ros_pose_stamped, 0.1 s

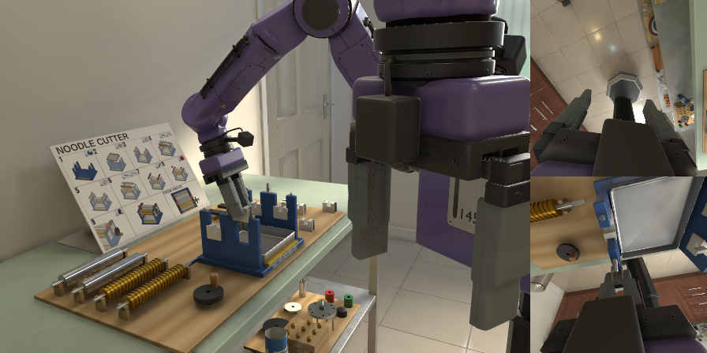R 324 -455 152, -19 30 -93, -85 -53 0, 19. L 461 158 318, 0 0 -100, 0 -100 0, 94. Base. Camera 673 349 456, -44 -86 -26, -89 46 -4
right_pose: {position: {x: 0.3239, y: -0.4553, z: 0.1524}, orientation: {x: -0.860, y: 0.477, z: 0.160, w: 0.086}}
right_gripper: {position: 0.0188}
left_pose: {position: {x: 0.4612, y: 0.1577, z: 0.3175}, orientation: {x: 1.000, y: 0.001, z: 0.000, w: 0.000}}
left_gripper: {position: 0.0940}
base: {forward: 0.0000, left: 0.0000, turn_left: 0.000}

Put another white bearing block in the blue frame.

right_pose: {position: {x: 0.3240, y: -0.4553, z: 0.1382}, orientation: {x: -0.860, y: 0.477, z: 0.159, w: 0.086}}
right_gripper: {position: 0.0000}
